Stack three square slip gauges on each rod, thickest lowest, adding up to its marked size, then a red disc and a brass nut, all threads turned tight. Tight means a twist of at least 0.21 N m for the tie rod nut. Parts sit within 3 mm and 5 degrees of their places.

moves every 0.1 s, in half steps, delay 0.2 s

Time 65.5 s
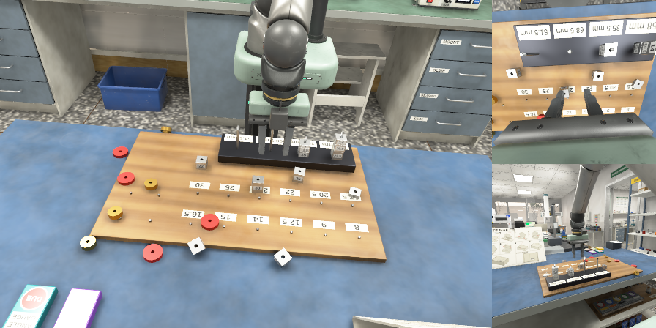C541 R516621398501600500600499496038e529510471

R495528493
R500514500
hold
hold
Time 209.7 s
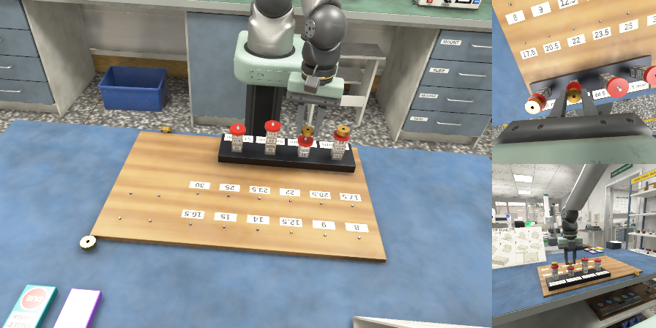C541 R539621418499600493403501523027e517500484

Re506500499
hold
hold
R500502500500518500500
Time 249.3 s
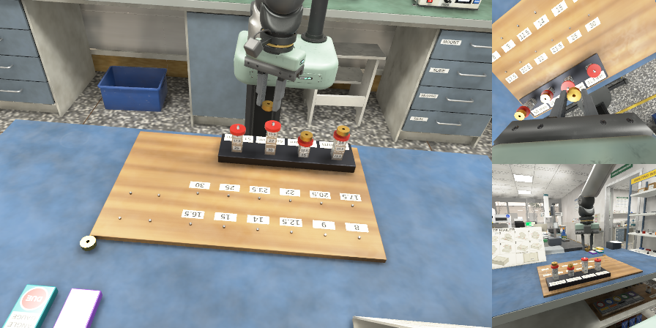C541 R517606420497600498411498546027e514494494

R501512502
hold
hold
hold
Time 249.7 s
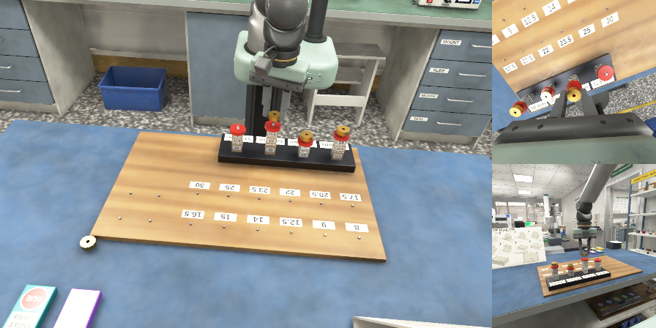C541 R519611419500600500408500538027e513497490

hold
R499508498
R499516498
R500514500
R500506500
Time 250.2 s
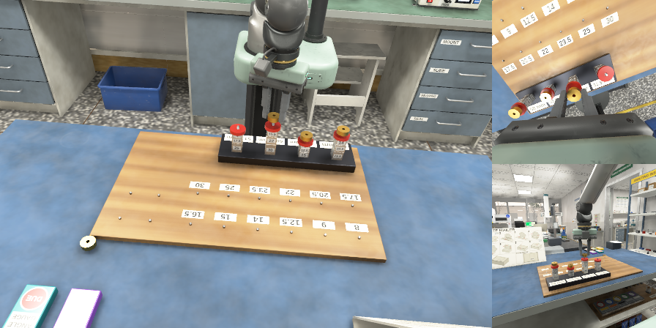C541 R519612419500600500408500538027e513497490

hold
hold
R500502500500518500500
R500502500500540500500
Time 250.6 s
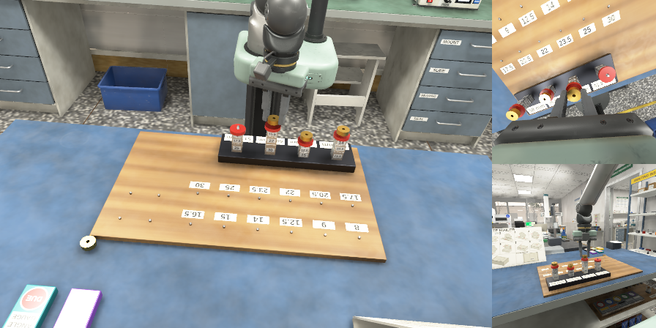C541 R519614419500600500408500538025e513497489

R500502500500570500500
R500502500500594500500
R499502498500604500500
R499502498500606500500
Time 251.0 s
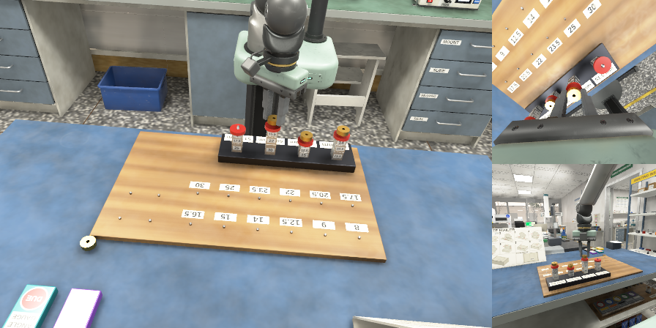C541 R519614419500600500430500571025e515497489

R499502498500608500500
R499502498500608500500
R499502498500606500500e531502497
R499502498500606500500
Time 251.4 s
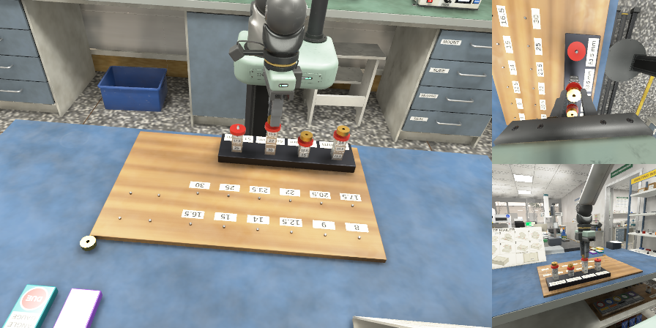C541 R519614419500600500503500600025e519497489

R499502498500608500500
R499502498500608500500
R499502498500608500500
R499502498500606500500
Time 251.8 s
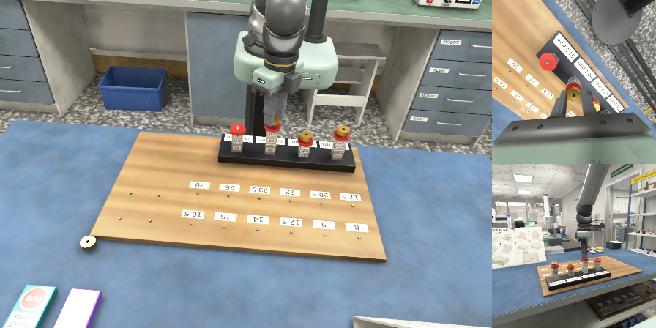C541 R519614419500600500574500567025e525497489

R499502498500606500500
R499502498500608500500
R499502498500608500500
R499502498500608500500
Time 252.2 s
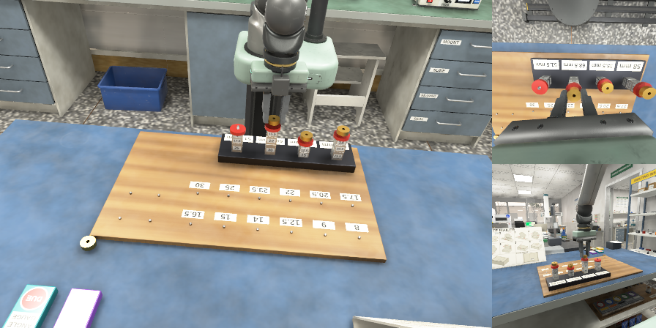C541 R519614419500600500600500493025e530497488

R499502498500606500500
R499502498500606500500
R499502498500608500500e537508495
R499502498500608500500
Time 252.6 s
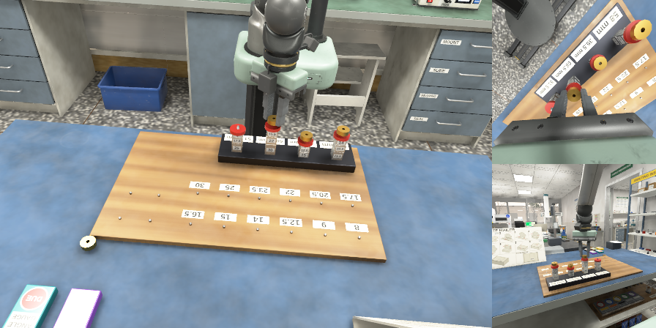C541 R519614419500600500564500423025e536498488

R499502498500606500500
R499502498500606500500
R499502498501608502500
R499502498501608502500
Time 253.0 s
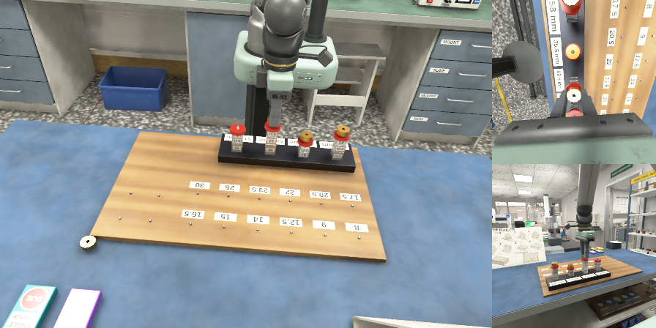C541 R519614419500600500488500401025e543500487

R499502498500606500500
R499502498500602500500
R499502498500580500500
R499502498500554500500
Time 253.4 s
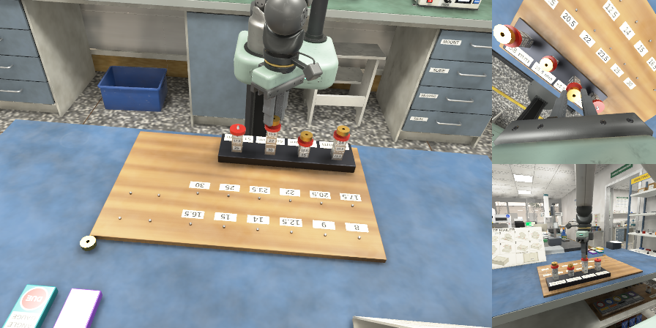C541 R519614419500600500420500440025e550503486

R499502498500528500500
hold
hold
R499502498498496501510
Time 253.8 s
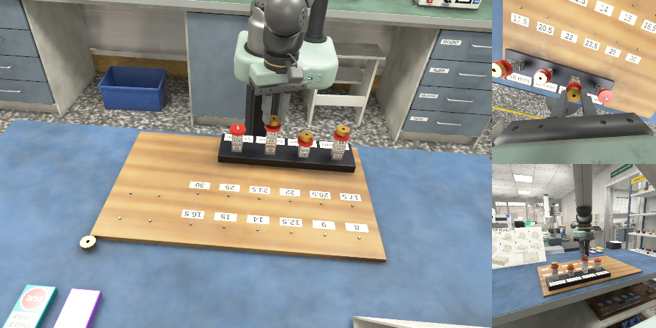C541 R519614419500600501405500470025e555505485

R499502498498490501500
R500502500500468500500
R500502500500444500500
R500500500500420500500e476490504
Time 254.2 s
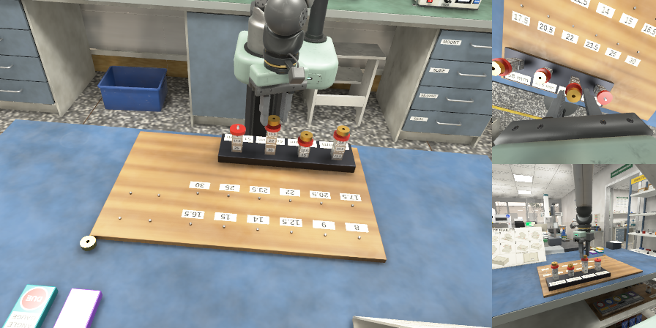C541 R519614419500600500407500464035e555505485

R499500503500400500500
R498500501500392500500
R500500500500392500500
R502500499500392500500
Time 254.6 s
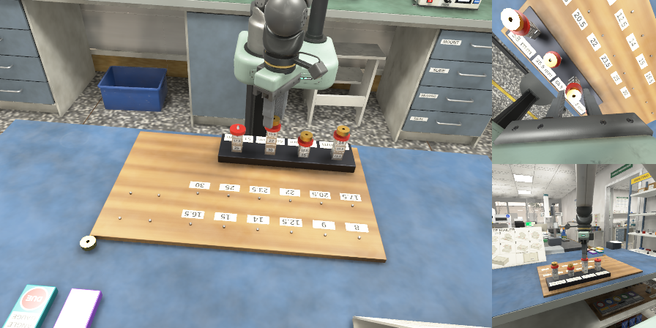C541 R519614419500600500449500414035e549502486

R500500500500392500500
R498500501500392500500
R500500500500392500500
R500500500500392500500
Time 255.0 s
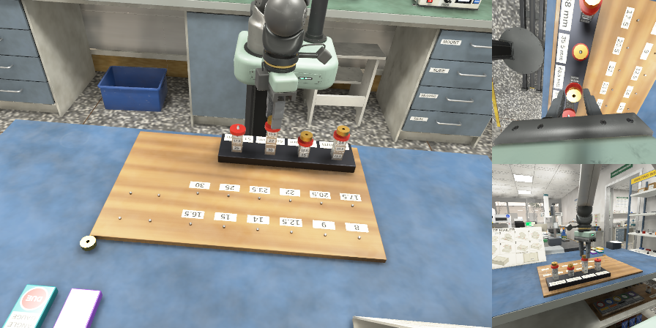C541 R519614419500600500529500404035e541499487

R500500500500394500500
R500500500500392500500
R500500500500392500500
R500502500500392500500
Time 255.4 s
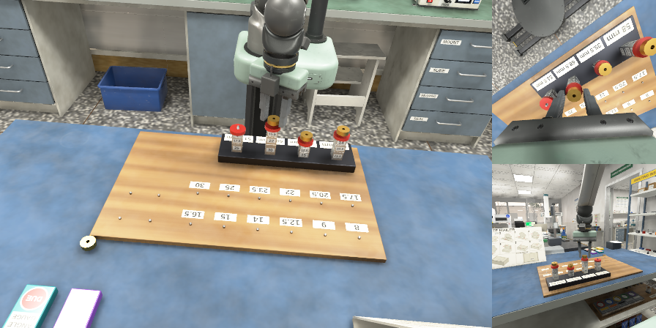C541 R519614419500600500590500456035e534498488

R500502500500392500500e482498499
R500500500500392500500
R500500500500392500500
R500500500500392500500
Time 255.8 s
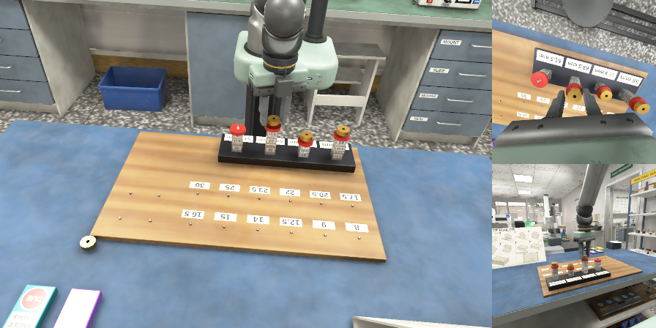C541 R519615419500600500593500537035e529497488

R500500500500392500500
R500500500498392501500
R500500500498392501500
R500500500500392500500
